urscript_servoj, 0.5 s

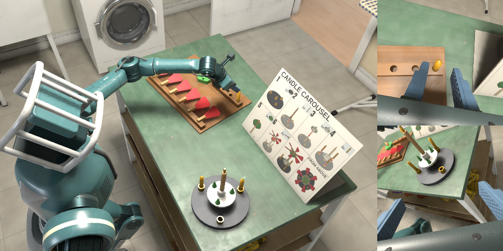R joints -29 53 67 126 -63 84 -11, 318 -363 215, 58 65 -50, 58 -75 -31, 110. L joints 84 42 -75 68 -121 66 38, 701 335 132, 63 10 -77, 16 -99 0, 34. Torso joints 338. Base. Camera 224 -644 1180, 17 61 -77, 96 -27 0
servoj([-0.5118, 0.9261, 1.1685, 2.2077, -1.1006, 1.4606, -0.1970]) # right
rq_move(0) # right
servoj([1.4649, 0.7347, -1.3139, 1.1926, -2.1174, 1.1453, 0.6610]) # left
rq_move(177) # left
set_torso([0.338])
set_base([0.000, 0.000, 0.0000])

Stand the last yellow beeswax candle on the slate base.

servoj([1.4639, 0.7224, -1.3138, 1.1633, -2.1256, 1.1341, 0.6596]) # left
